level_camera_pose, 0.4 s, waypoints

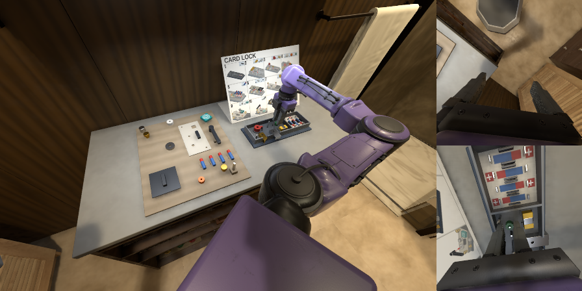R 283 503 592, 0 100 -1, 37 -1 -93, 21. L -400 321 -14, 0 100 0, -60 0 -80, 94. Base. Head -53 49. Camera 549, 0 76 65, 100 0 0
R571626398500600499537499407021 L400580247500600500440500420094 B500500500 E500500

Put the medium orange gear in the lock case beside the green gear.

R559615387501600499524499403033 L400580246
